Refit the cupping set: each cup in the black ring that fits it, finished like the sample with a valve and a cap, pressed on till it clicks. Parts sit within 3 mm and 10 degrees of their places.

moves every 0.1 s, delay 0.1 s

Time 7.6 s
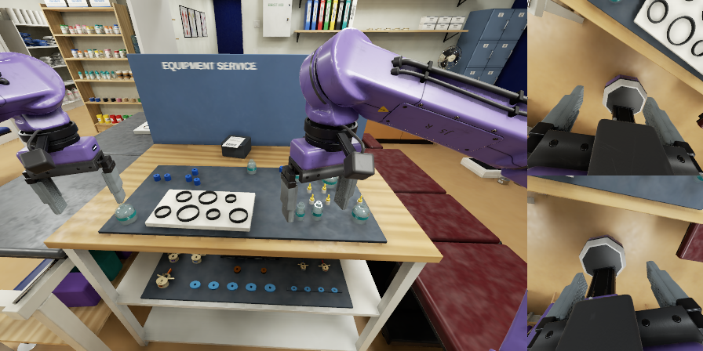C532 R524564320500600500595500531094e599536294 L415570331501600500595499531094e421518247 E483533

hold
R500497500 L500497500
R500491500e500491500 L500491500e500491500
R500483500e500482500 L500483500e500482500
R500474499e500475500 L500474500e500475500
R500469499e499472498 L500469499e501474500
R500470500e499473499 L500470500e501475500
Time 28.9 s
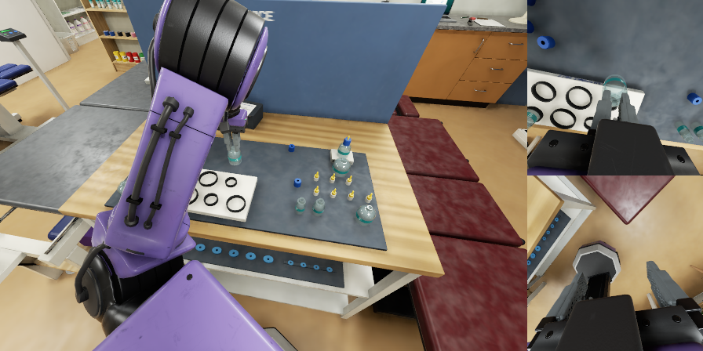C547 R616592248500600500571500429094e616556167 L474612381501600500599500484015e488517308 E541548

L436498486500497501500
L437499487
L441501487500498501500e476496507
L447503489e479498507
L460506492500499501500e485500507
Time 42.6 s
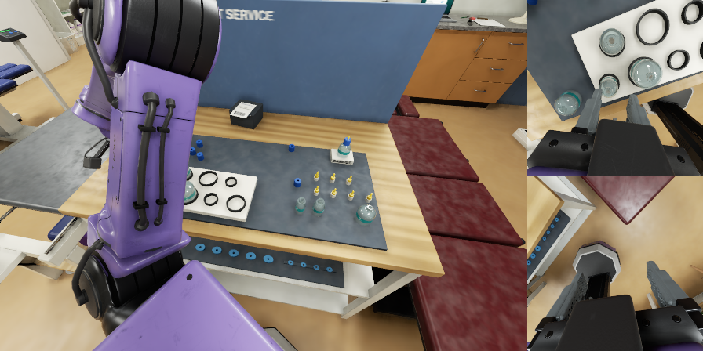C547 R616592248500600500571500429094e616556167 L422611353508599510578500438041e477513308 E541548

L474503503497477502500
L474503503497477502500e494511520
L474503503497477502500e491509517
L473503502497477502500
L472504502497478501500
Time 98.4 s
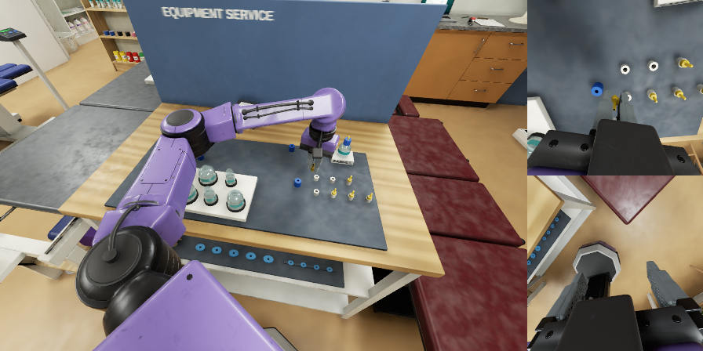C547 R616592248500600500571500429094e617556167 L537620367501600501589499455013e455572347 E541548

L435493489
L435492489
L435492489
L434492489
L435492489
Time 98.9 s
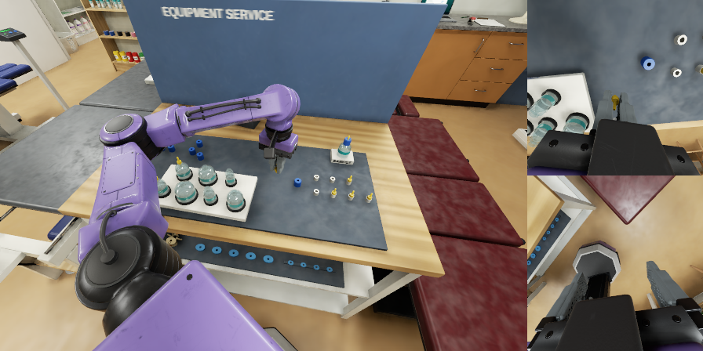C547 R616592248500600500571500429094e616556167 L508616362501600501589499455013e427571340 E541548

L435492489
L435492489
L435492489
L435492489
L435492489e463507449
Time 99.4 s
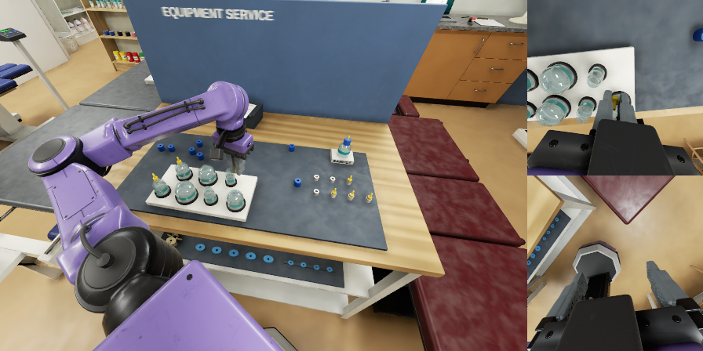C547 R616592248500600500571500429094e616556167 L479612357501600501589499455013e403574322 E541548

L435493489e468505446
L437494489e473506446
L441496490
L452500492
L465504495
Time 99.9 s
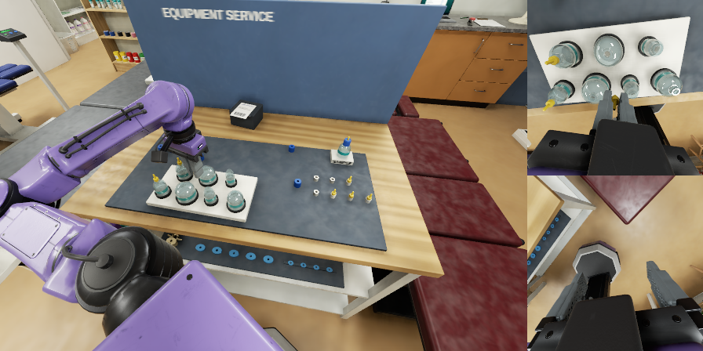C547 R616593248500600500571500429094e617557167 L450610352501600501589499455013e389578298 E541548

L480505497
hold
L497501500
hold
hold
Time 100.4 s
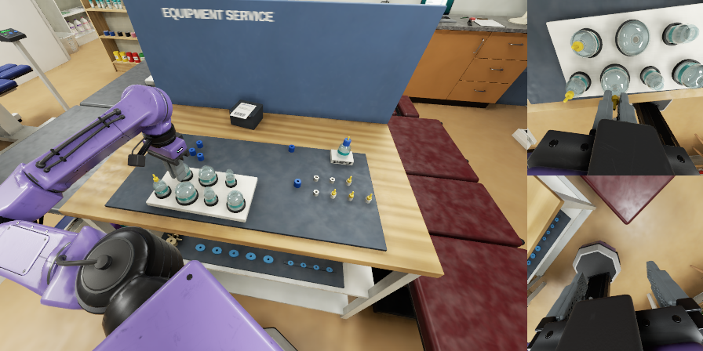C547 R616593248500600500571500429094e616557167 L441611350500600500589500455013e387580290 E541548

hold
L500506500
L500512500
L500517500
L500516500
L500513500
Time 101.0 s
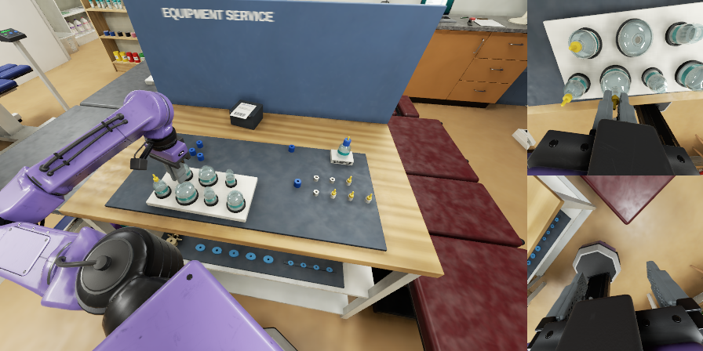C547 R616593248500600500571500429094e616557167 L441615351500600500589500455013e387582290 E541548

L500510499
hold
hold
hold
L500500500500500500522
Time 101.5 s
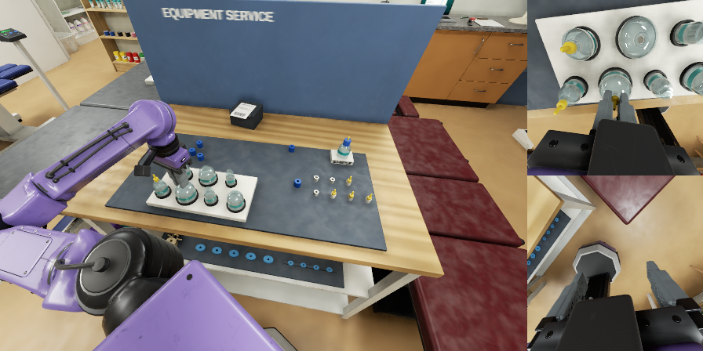C547 R616593248500600500571500429094e617557167 L441619350500600500589500455013e387584289 E541548

hold
hold
hold
L500498500
L500490500
L501481500
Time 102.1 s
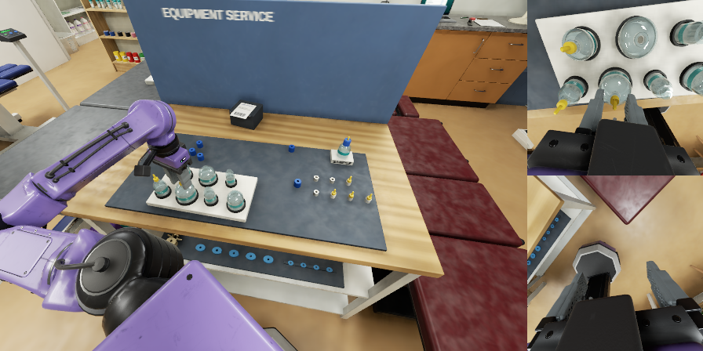C547 R616593248500600500571500429094e617557167 L441619350500600500589500455035e387584289 E541548

L505472501
L512470502500501500500
L528475504
L544484505
L557495506
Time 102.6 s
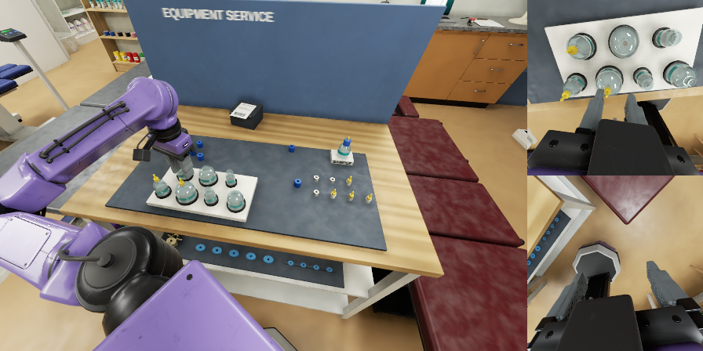C547 R616593248500600500571500429094e617557167 L447607351500600501589500454035e388578294 E541548

L562502506500501500500
L564507505
L564509504
L564510504500501499500
L564511504500502499500
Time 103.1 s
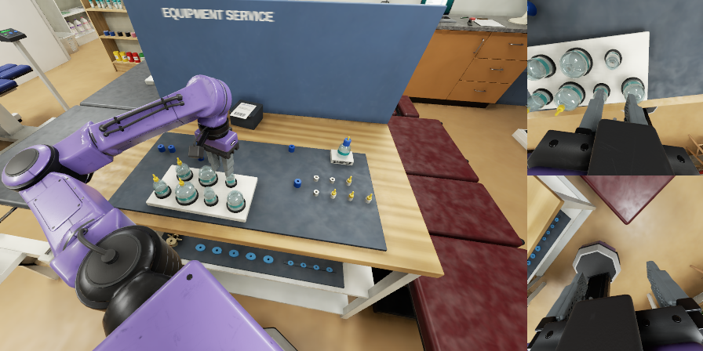C547 R616593248500600500571500429094e617557167 L475609354499600500588500453035e399573317 E541548

L564510504
L564510503
L564510502501501499500
L564510502e554502530
L564510501501502499500e558504526
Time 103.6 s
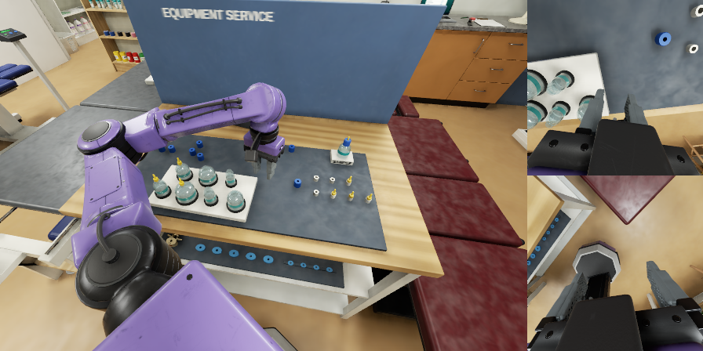C547 R616593248500600500571500429094e617557167 L504614355499600499587500451035e421572337 E541548

L564510501e558505521
L564510500e558503516
L564511500501501499500e559504512
L563511500e560503506
L562512499501501499500e560505502
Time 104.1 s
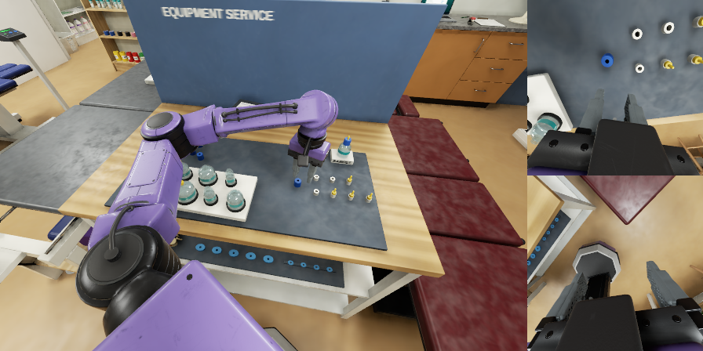C547 R616592248500600500571500429094e616557167 L533618355499600499586500450035e448573346 E541548

L558513499501501499500e555505499
L551513499e549506495
L538512500e535507494
L524511501
L511507501
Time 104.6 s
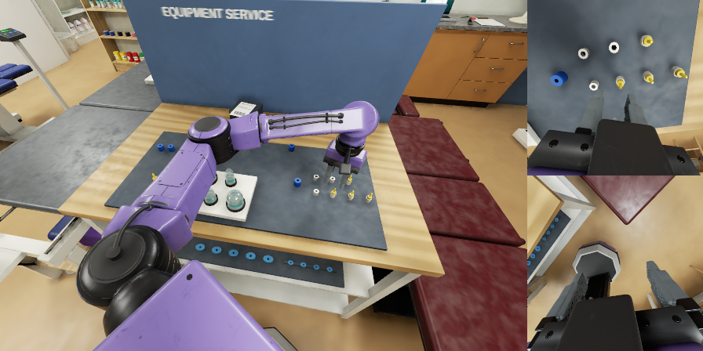C547 R615592248500600500571500429094e616557167 L556623355499600499586500449035e472575346 E541548

hold
hold
hold
hold
L500508501
L499516501
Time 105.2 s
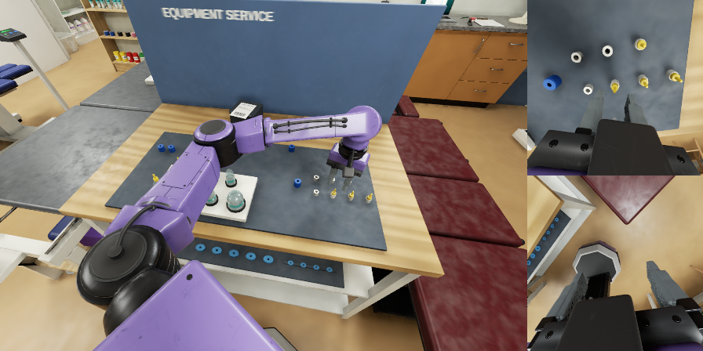C547 R616592248500600500571500429094e616557167 L558625355500600500586500449035e475577345 E541548

L499523501
L499524500
L500520500
L500516500e499512499
L500508500e499509499
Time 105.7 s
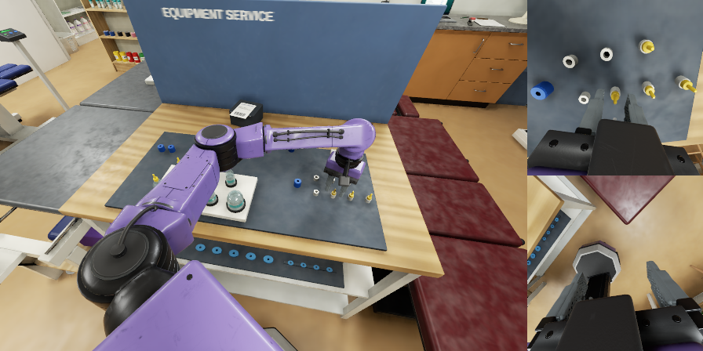C547 R616592248500600500571500429094e616557167 L557634355500600500586500449035e474580345 E541548

Le501504500
hold
hold
hold
L500500500500500500475
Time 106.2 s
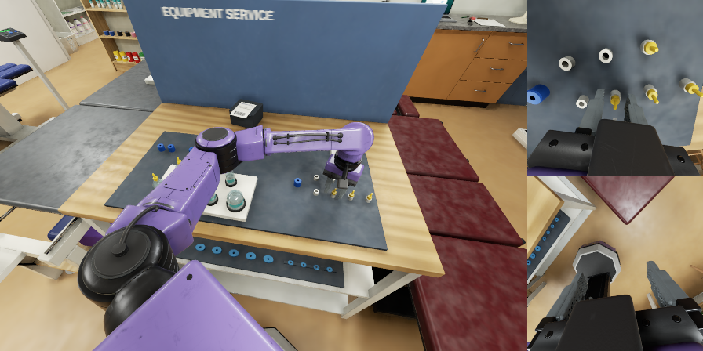C547 R616592248500600500571500429094e616556167 L557635355500600500586500449035e474582345 E541548

hold
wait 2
L500499500
L500493500500500500497
L499485500500500500497
L494476501500500500497
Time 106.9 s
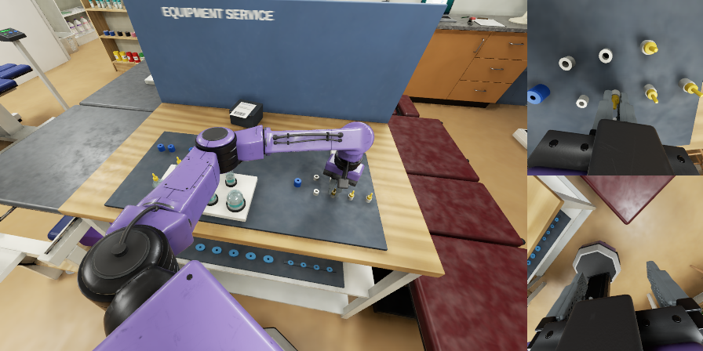C547 R616592248500600500571500429094e616556167 L557635355500600500586500449012e474581345 E541548

L487471501500500500497e488488503
L472471504500500500497
L457475506500500500497
L445481508500499500497e447491505
L440485508500499500497e443495501
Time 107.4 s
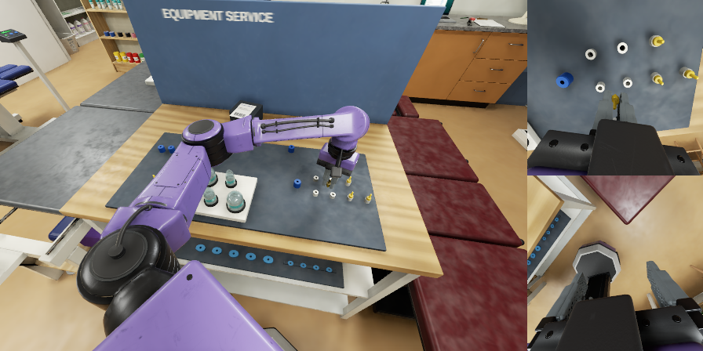C547 R615593248500600500571500430094e616557167 L549625356500600501586500449012e465577347 E541548

L438488508499499501497e442498497
L437489508499499501497
L437491508499499501497
L437492508500499501497
L437491508499499501497
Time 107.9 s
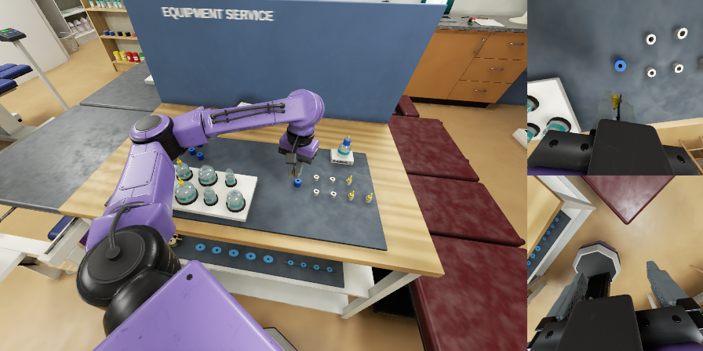C547 R616592248500600500571500429094e616556167 L521618360501600501587499450012e439574345 E541548

L437491508499499501497
L437491508499499501505
L438491508
L438491508500499501500
L437491508
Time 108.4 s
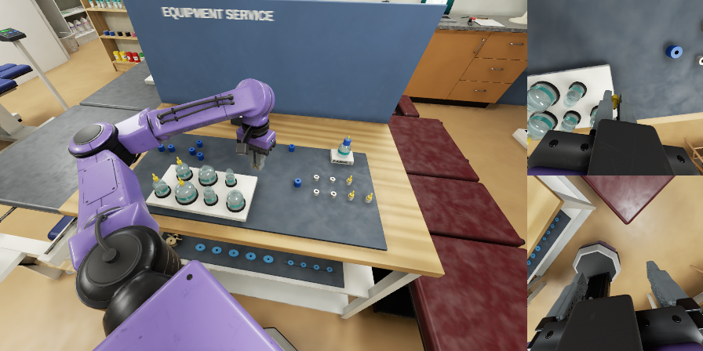C547 R616592248500600500571500429094e616556167 L493613363501600501587499451012e416572333 E541548

L437492508499498501500
L438493508
Re500500501 L442495508e474500468
L449498507
L461501505
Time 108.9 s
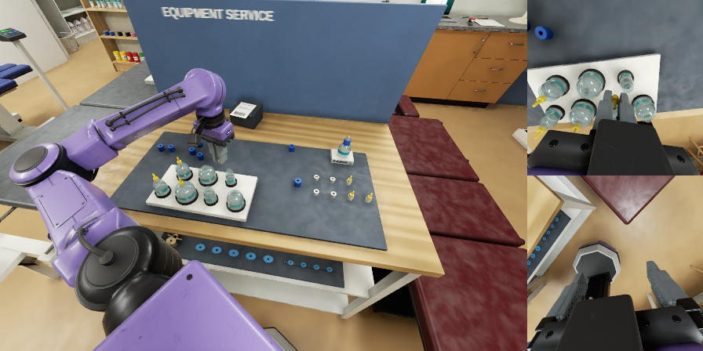C547 R616592248500600500571500429094e617556167 L466610367501600500588499453012e400574318 E541548

L475504504
L487504502
hold
hold
hold
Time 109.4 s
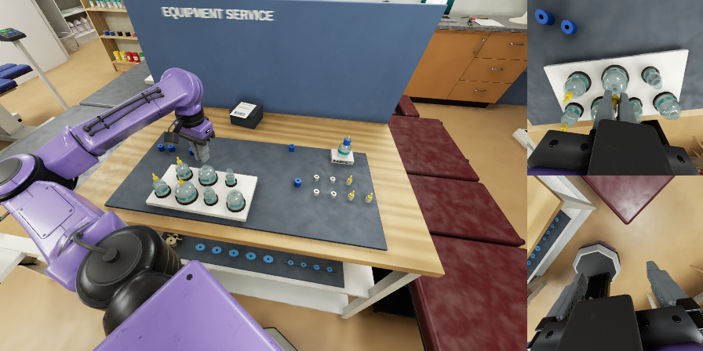C547 R616592248500600500571500429094e617556167 L454611368500600500588500453012e395573311 E541548

L500506500
L500512500
L499517500
L500516500
L500513500
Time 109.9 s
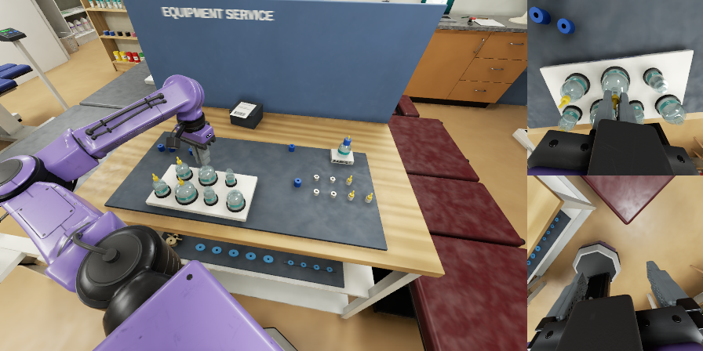C547 R616592248500600500571500429094e616556167 L454615368500600500588500453012e395574311 E541548

L500509500
L500505500
hold
hold
L500501499500500500522
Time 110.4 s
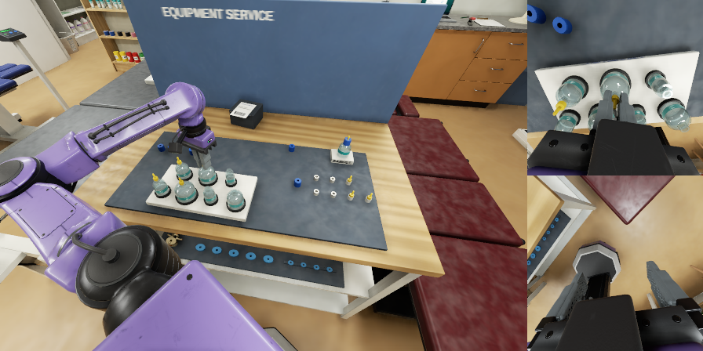C547 R616592248500600500571500429094e616556167 L454618368500600500588500453012e395574310 E541548

hold
hold
hold
L500498500
L500490500
L501480500
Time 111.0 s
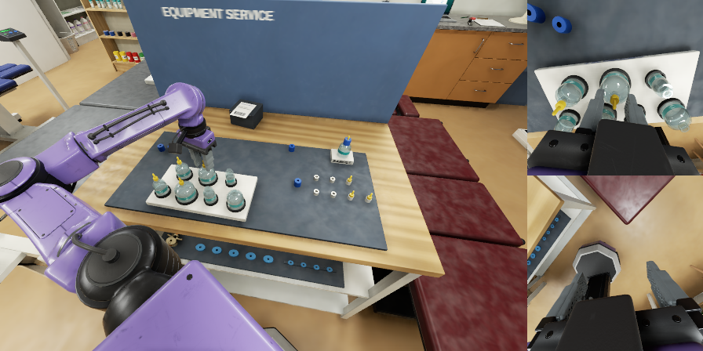C547 R616592248500600500571500429094e616556167 L454618368500600500588500453034e395574310 E541548

L505472500
L512469499
L528475496
L545484494500501500500
L557495492500502500500
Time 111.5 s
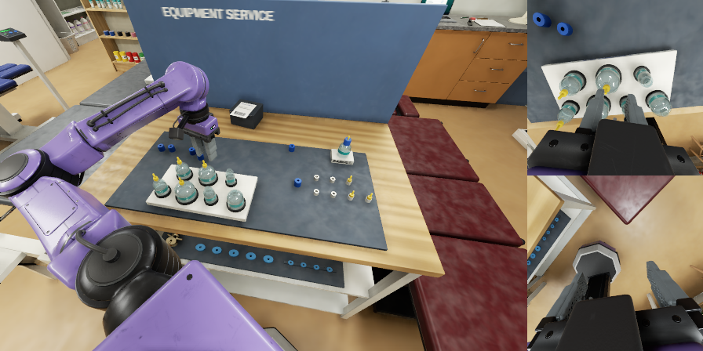C547 R616592248500600500571500429094e617556167 L461606367500600500588500453034e397573314 E541548

L563502492500502500500
L564507491500502500500
L564510491500502500500
L563510491500502499500
L563510492501502499500
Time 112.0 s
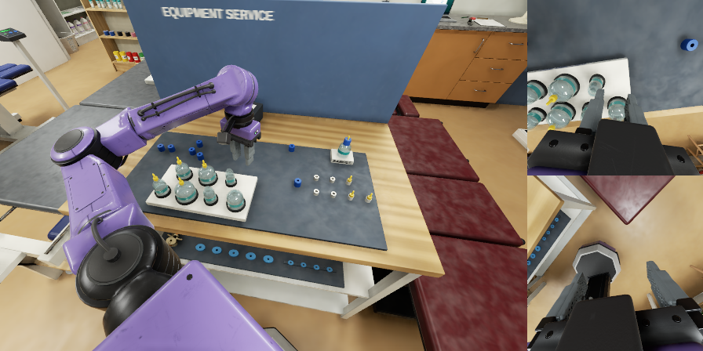C547 R616592248500600500571500429094e617556167 L489608364499600500587501450034e412572330 E541548

L564510491501502499500
L564510491500503499500e551503525
L564510491500503499500e554506522
L564510491e556506517
L564511492501502499500e557505513
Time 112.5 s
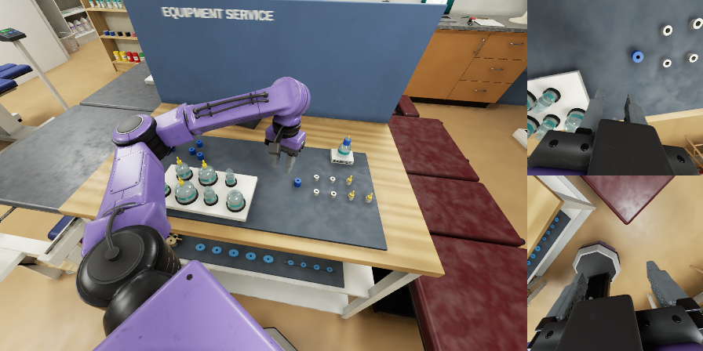C547 R616592248500600500571500429094e616557167 L517613360499600500585500447034e434573343 E541548

L563511492501502499500e558504509
L563511492501503499500e559504504
L563510492e560504500
L564511491500502499500e561505495
L563512492500502499500e559507490
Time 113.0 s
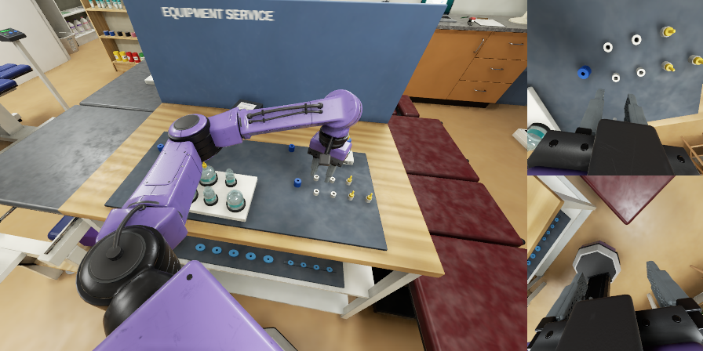C547 R616592248500600500571500429094e616556167 L546617356499600500583500444034e461575347 E541548

L558513492e556505487
L551513494501501499500e549505485
L537513496e536506486
L524511498501501499500
L511506500
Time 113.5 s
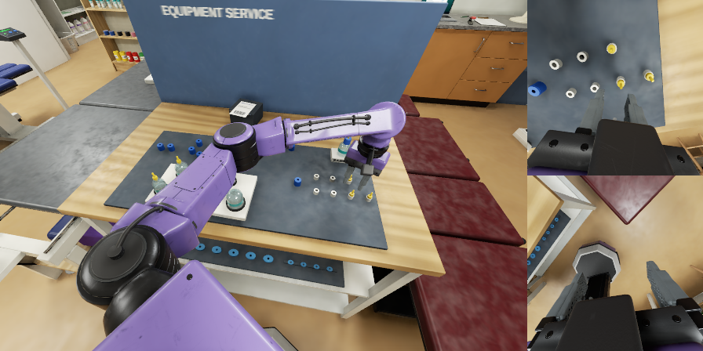C547 R615592248500600500571500429094e616557167 L569623353499600499582501443034e486577341 E541548

hold
L500501502
hold
hold
L500507500
L500515500
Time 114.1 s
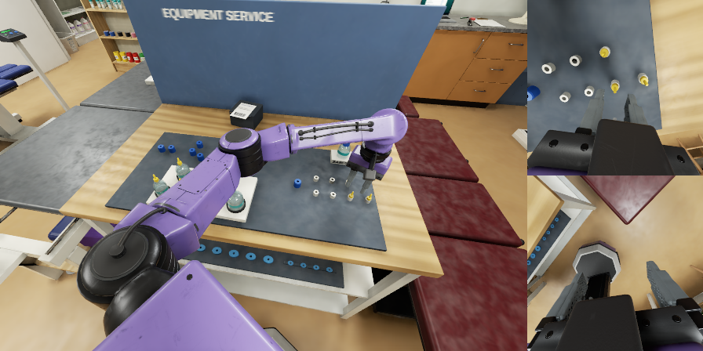C547 R616593248500600500571500429094e616557167 L571626353500600500582500442034e489579340 E541548

L499523500
L499524501e498513500
L500521500e498514499
L500516500
hold
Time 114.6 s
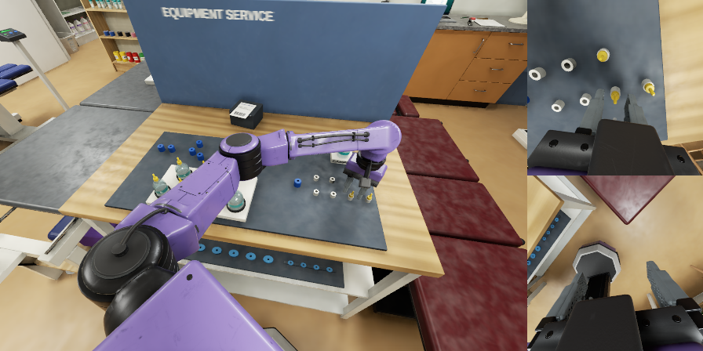C547 R616592248500600500571500429094e616556167 L571633353500600500582500442034e488582340 E541548

L500504500
L500501500
hold
hold
L499499500500500500475
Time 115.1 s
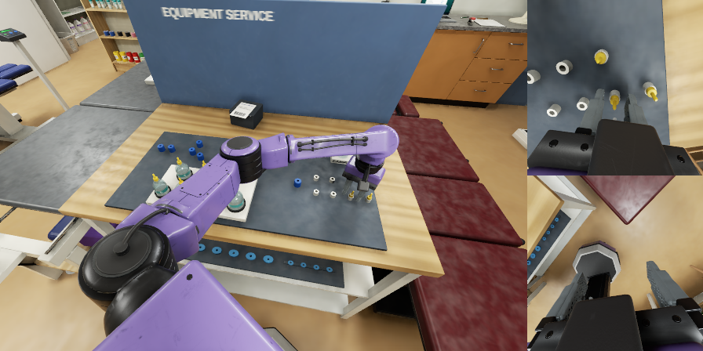C547 R616592248500600500571500429094e616557167 L571636353500600500582500442034e488584340 E541548

hold
hold
L500500500
L500499500
L500493500500500500496
L499485500
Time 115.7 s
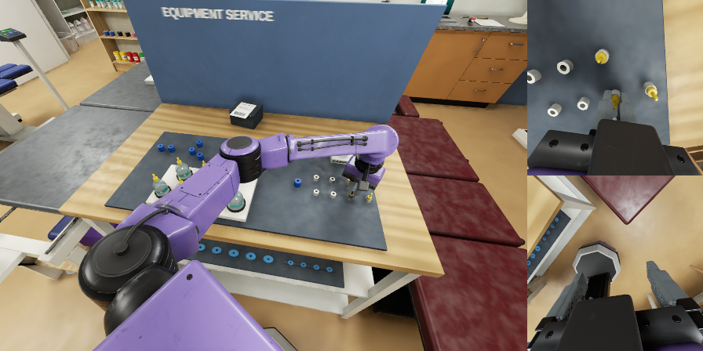C547 R616592248500600500571500429094e616557167 L571636353500600500582500442013e488584340 E541548

L494476500
L486470499
L469470498e469487513
L452474498500499500500e453492516
L440481498
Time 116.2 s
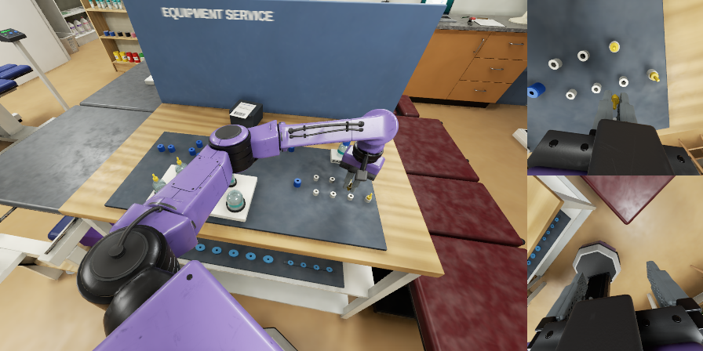C547 R615592248500600500571500429094e616556167 L564624352501600501582500442013e483578343 E541548

L435486497
L433490496499499501500
L433491496e435496501
L433491496499498502500e436498496
L433491497
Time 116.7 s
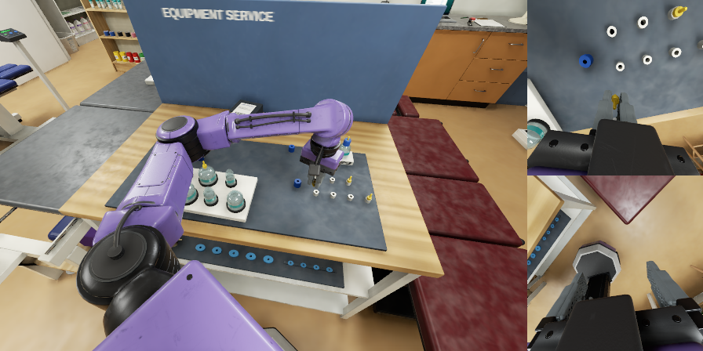C547 R616593248500600500571500429094e616557167 L535618351502600501583499444013e454576347 E541548

L433491497
L433491497499499501500
L434491496
L434491496499499501500
L433491496499499501500
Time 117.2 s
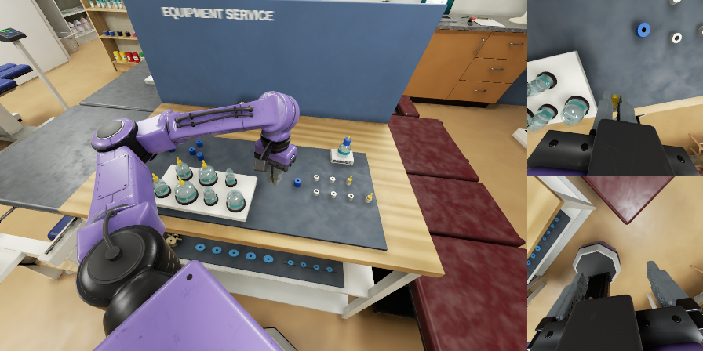C547 R616592248500600500571500429094e616556167 L505614349501600501584500445013e426573339 E541548

L433491497
L433492497500499501500
L434492497500499501500
L438494497e461501447
L444497497499499501500e468499450
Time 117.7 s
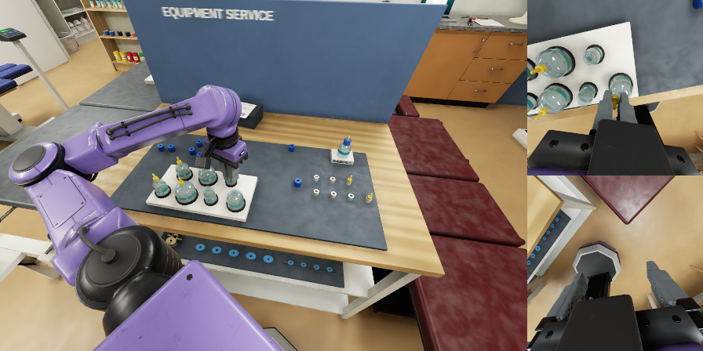C547 R616592248500600500571500429094e617556167 L476610348501600501584500446013e401573319 E541548

L457501498e478501462
L471504499e487502474
L486504500
L494503500
hold
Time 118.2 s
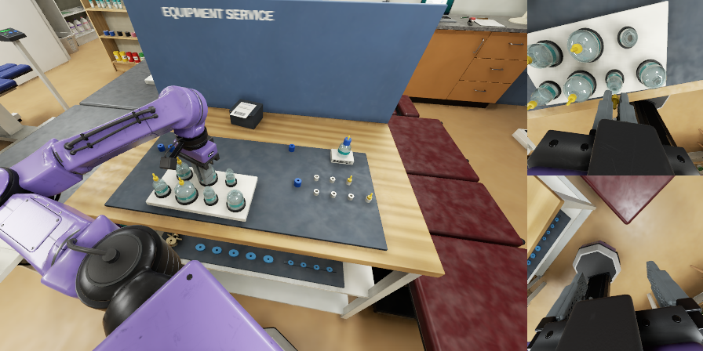C547 R616592248500600500571500429094e617556167 L461610347500600500585500447013e391574303 E541548

hold
hold
L500506500
L500512500
L500516500
L500516500
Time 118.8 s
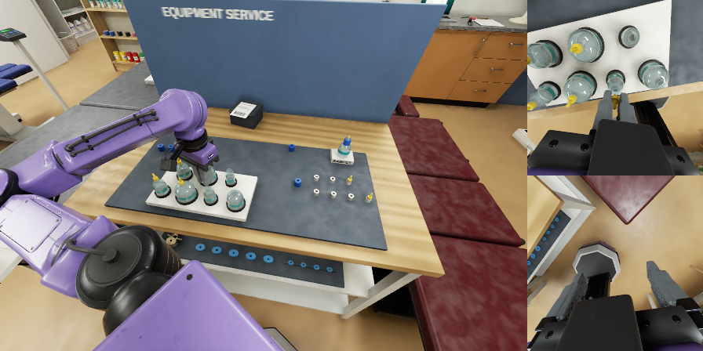C547 R616592248500600500571500429094e616556167 L460613347500600500585500447013e391574303 E541548

L500513499
L500510499
L500505500
hold
hold
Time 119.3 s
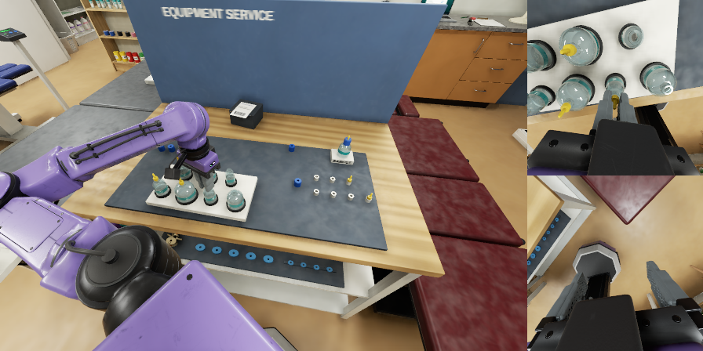C547 R616592248500600500571500429094e616556167 L460618347500600500585500447013e390575302 E541548

hold
L500501500500500500522
hold
hold
hold
L500494500
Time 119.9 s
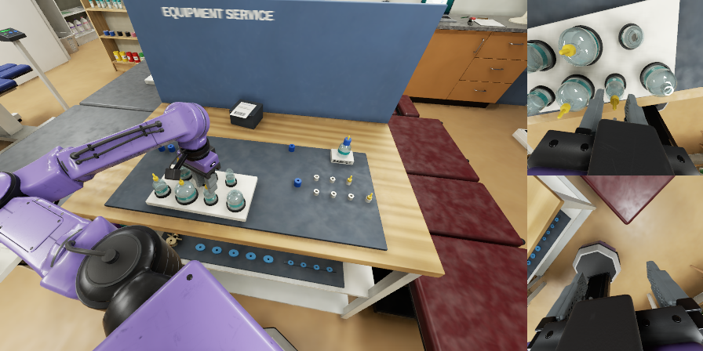C547 R616592248500600500571500429094e616556167 L460618347500600500585500447035e390575301 E541548

L500485500
L503475500
L507470501
L519472504501500500500
L535480507
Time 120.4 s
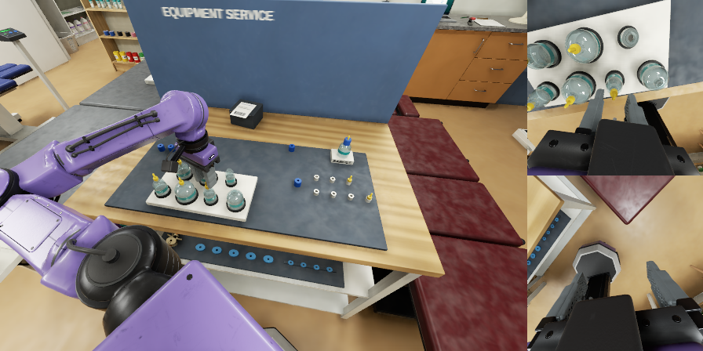C547 R616592248500600500571500429094e617556167 L461611347500600500585500447035e391574304 E541548

L550490510
L559499511501499499500
L562505512
L563508512502499498500
L562509512
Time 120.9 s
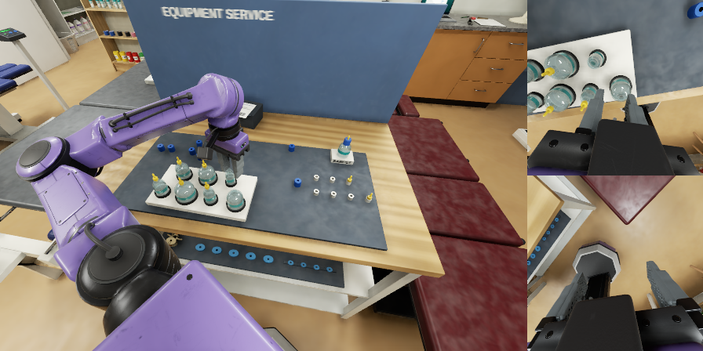C547 R616592248500600500571500429094e616556167 L482606351500600501585500448035e405572324 E541548

L562510512502500498500
L562510512502500498500
L563511512503500498500
L563511512e555507523
L562511512503500498500e557508518
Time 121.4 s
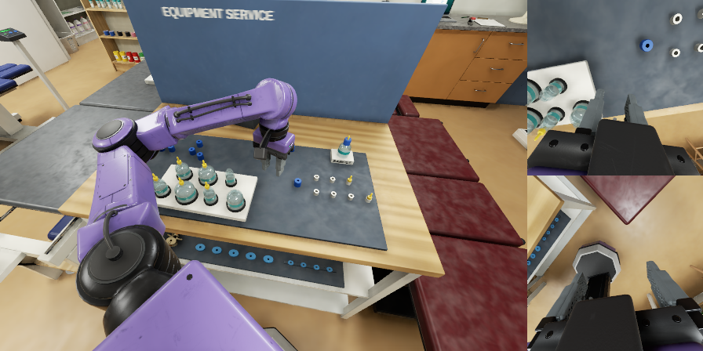C547 R616592248500600500571500429094e616556167 L510611357502600503585500448035e428573341 E541548

L562510512e558508513
L562510512503499498500e558506509
L562510512e557506504
L562511512503500498500e559508500
L562511512e558507495
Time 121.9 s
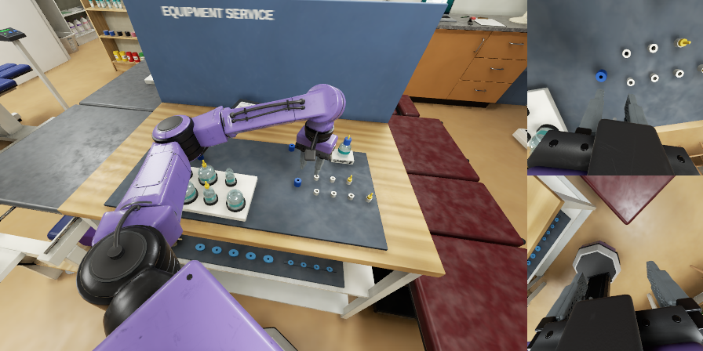C547 R616592248500600500571500429094e616556167 L539615362503600506586500449035e455576347 E541548

L562513512503500498500e561506491
L559512512e557505486
L553513512e555503483
L542512510e545502483
L529512507e530502486
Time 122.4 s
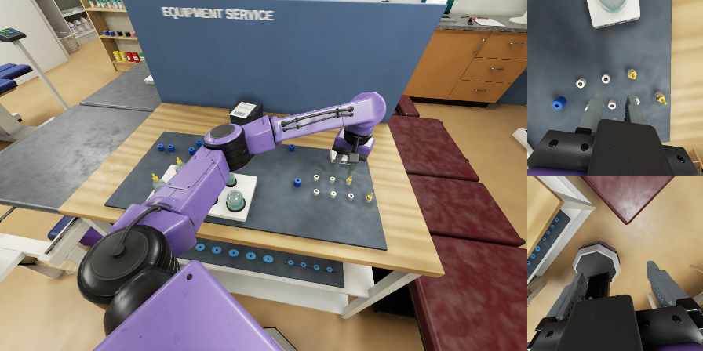C547 R616592248500600500571500429094e616556167 L566621367504600507586500449035e483578342 E541548

L516509505e516505491
L507504503502500499500e504503496
hold
L500500501
hold
